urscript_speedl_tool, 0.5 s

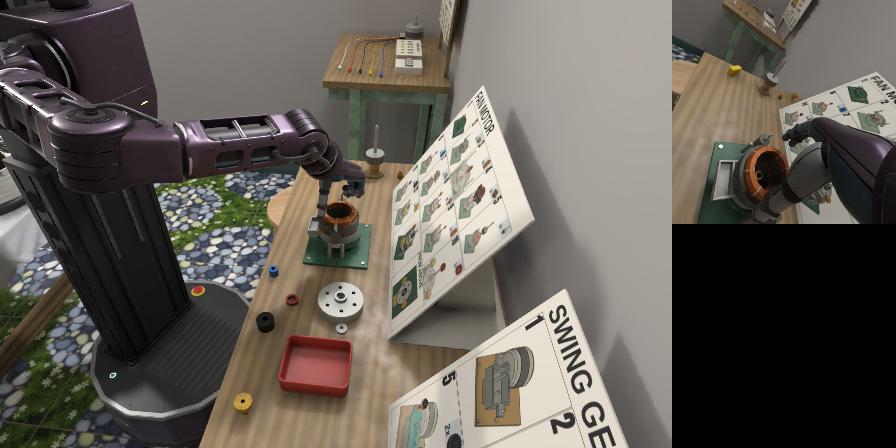R 8 471 644, 0 100 1, 68 0 74, 81, tips 12 -9 104, 20 86 105, 5 87 106, -8 34 55, -18 33 50. Base. Camera 578, 0 63 78, 100 0 0

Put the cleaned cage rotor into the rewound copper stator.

speedl(in_tool([0.031, 0.076, -0.057, -0.07, 0.53, 0.40]), a=5)
rq_move(134)
set_thumb([0.000, 0.026, -0.002])
set_index([0.000, -0.024, -0.002])
set_middle([-0.001, -0.029, -0.002])
set_ring([0.000, 0.000, 0.000])
set_little([0.000, 0.000, 0.000])
set_base([0.000, 0.000, 0.000])
